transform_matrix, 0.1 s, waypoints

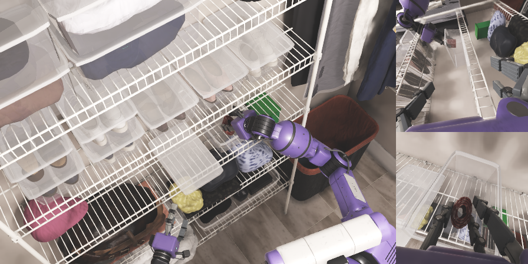R 711 -150 1239, 71 8 -70, 11 -99 1, 43. L 548 211 1159, 64 -77 0, 0 0 -100, 128. Camera -123 416 2735, 49 -25 -84, -55 -83 -8
right matrix: 0.690 0.115 0.715 0.711 0.084 -0.993 0.078 -0.150 0.719 0.006 -0.695 1.239; gripper: 0.043
left matrix: -0.770 -0.003 0.638 0.548 -0.638 -0.003 -0.770 0.211 0.004 -1.000 0.001 1.159; gripper: 0.128

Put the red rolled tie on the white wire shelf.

right matrix: 0.582 0.114 0.805 0.674 0.066 -0.994 0.092 -0.154 0.811 0.000 -0.586 1.295; gripper: 0.038
left matrix: -0.775 -0.008 0.632 0.548 -0.632 -0.008 -0.775 0.210 0.011 -1.000 0.001 1.158
